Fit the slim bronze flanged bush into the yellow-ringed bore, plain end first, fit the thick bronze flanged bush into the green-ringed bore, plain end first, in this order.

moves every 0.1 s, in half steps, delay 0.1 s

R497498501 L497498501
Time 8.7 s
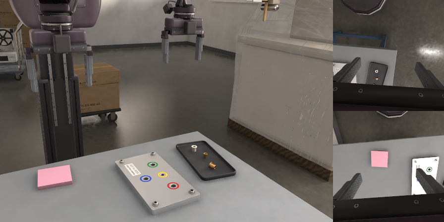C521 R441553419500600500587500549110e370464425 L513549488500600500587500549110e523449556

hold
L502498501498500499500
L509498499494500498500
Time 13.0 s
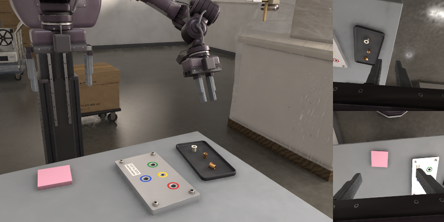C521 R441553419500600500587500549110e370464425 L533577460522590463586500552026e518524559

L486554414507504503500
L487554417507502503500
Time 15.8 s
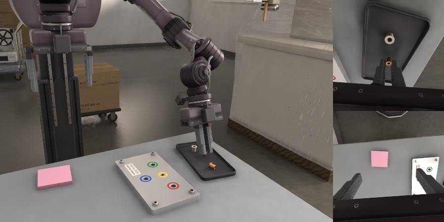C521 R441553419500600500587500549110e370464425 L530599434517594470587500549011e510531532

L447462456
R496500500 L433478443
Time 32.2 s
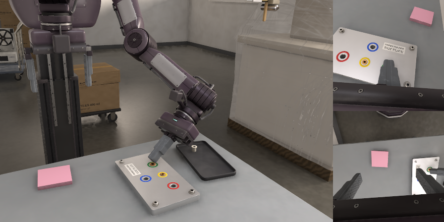C521 R441553419500600500587500549110e370464425 L493601421440563450435500576000e479539508

L497506503
hold
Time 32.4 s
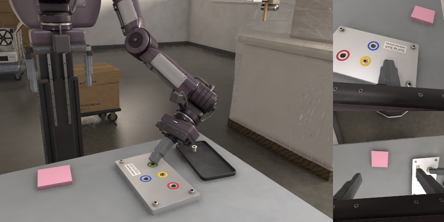C521 R441553419500600500587500549110e370464425 L493601420440562449435500576000e480539508

hold
hold
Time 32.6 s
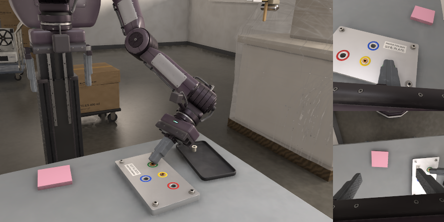C521 R440553419500600500587500549110e370464425 L493601420440562449435500576000e480539508

L498490506
L499470508503500499540
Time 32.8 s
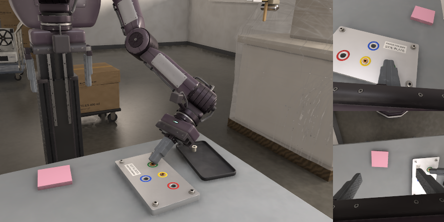C521 R441553419500600500587500549110e370464425 L493601421440562449435500576000e479539508

L509444510500500500540e491490481
L520432519498500499540e485476463
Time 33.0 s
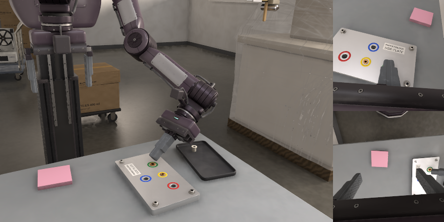C521 R441553419500600500587500549110e370464425 L494595422441562449435500576000e477539506

L525440523498500499540e472462449
L521454522500502500540e470456446
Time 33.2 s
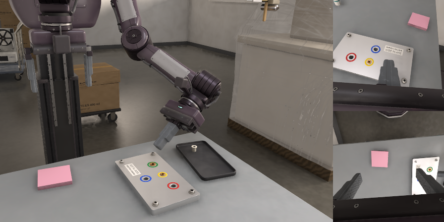C521 R441553419500600500587500549110e370464425 L498589424441562448434501575012e474535501

L515462521502502501540e478458454
L512468518502502501540e487468469
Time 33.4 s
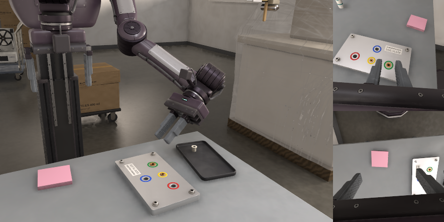C521 R441553419500600500587500549110e370464425 L500585426441562449435500576041e471530495

L506474516500502500529e495478481
L503484512
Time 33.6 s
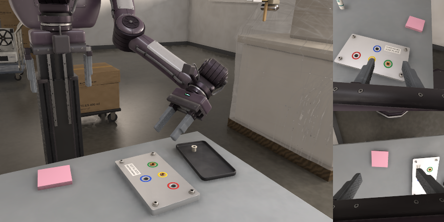C521 R441553419500600500587500549110e370464425 L501583427440562449435500576069e470527492

hold
hold
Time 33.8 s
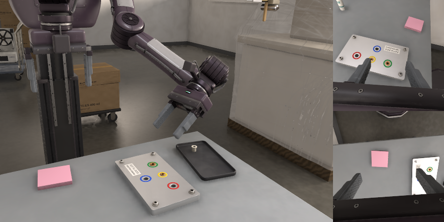C521 R441553419500600500587500549110e370464425 L501582427440562449435500576070e470526492

L498496504
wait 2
L498494506
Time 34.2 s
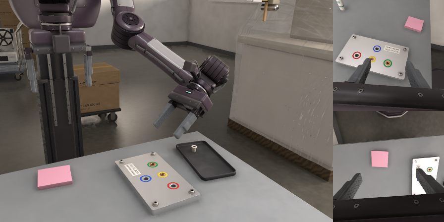C521 R441553419500600500587500549110e370464425 L501582427440562449435500576070e470526492

hold
hold
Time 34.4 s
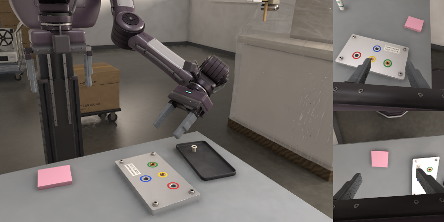C521 R441553419500600500587500549110e370464425 L501582427440562449435500576070e469526492

L500496506
hold
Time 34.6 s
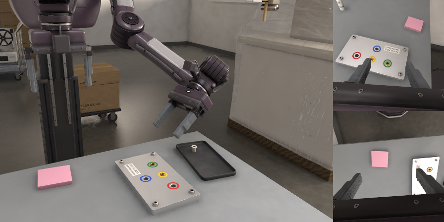C521 R441553419500600500587500549110e370464425 L501582428440562449435500576070e469526492

L498496504
hold
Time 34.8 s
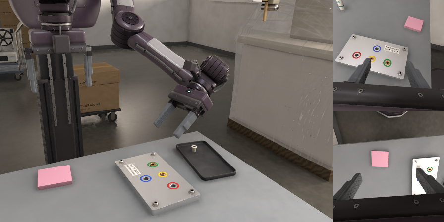C521 R441553419500600500587500549110e370464425 L501582428440562449435500576070e469526492

hold
hold
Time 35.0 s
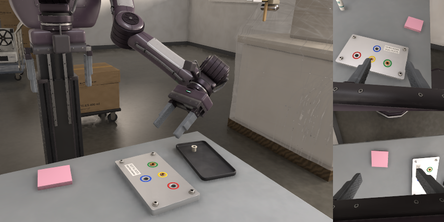C521 R441553419500600500587500549110e370464425 L501582428440562449435500576070e469526492

hold
hold
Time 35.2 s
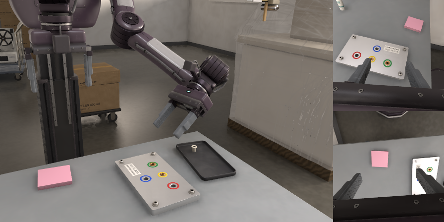C521 R441553419500600500587500549110e370464425 L501582428440562449435500576070e469526492

hold
hold
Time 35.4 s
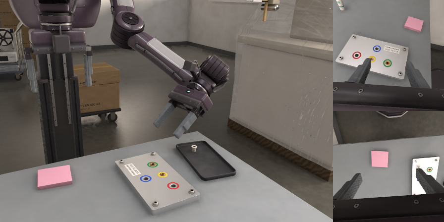C521 R441553419500600500587500549110e370464425 L501582428440562449435500576070e469526492

hold
hold
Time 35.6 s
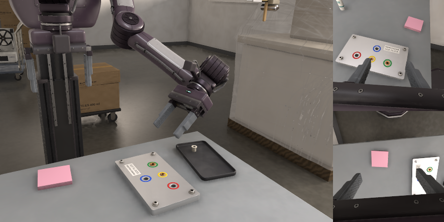C521 R441553419500600500587500549110e370464425 L501582428440562449435500576070e469526492

done
